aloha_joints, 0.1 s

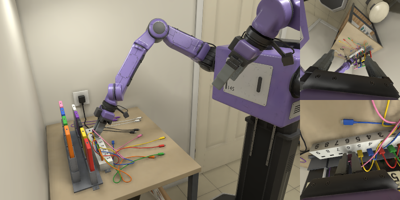R joints 128 27 7 92 -76 -15 61, 634 -351 845, 53 -5 -85, 8 100 0, 15. L joints 153 61 68 129 -21 -81 18, 348 98 1158, 17 -48 -86, 94 34 0, 94. Torso joints 710. Base. Camera 835 520 1343, -45 -81 -37, -87 50 -3
[2.663, 1.063, 1.182, 2.247, -0.367, -1.414, 0.316, 1.00, 2.236, 0.464, 0.127, 1.610, -1.321, -0.256, 1.059, 0.16, 0.710, 0.000, 0.000, 0.000]

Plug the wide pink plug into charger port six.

[2.661, 1.060, 1.181, 2.245, -0.368, -1.413, 0.315, 1.00, 2.213, 0.445, 0.116, 1.597, -1.337, -0.229, 1.078, 0.00, 0.710, 0.000, 0.000, 0.000]
